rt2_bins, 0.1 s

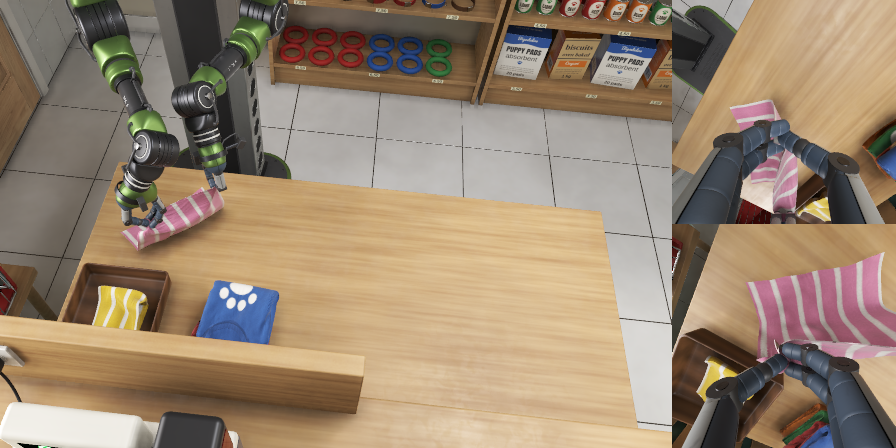R 564 52 129, -1 0 -100, -67 74 0, 0, tips 0 -5 142, 12 7 144, -12 7 144. L 442 193 153, 0 0 -100, 81 58 0, 0, tips 0 2 141, 12 -3 144, -12 -5 144. Base. Camera 1303 588 1356, -55 -6 -83, -17 99 4

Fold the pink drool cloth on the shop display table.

0 129 129 126 128 128 128 255 128 128 128 128 128 128 128 128 128 129 129 127 128 128 128 255 128 128 128 128 128 128 128 128 128 128 128 128
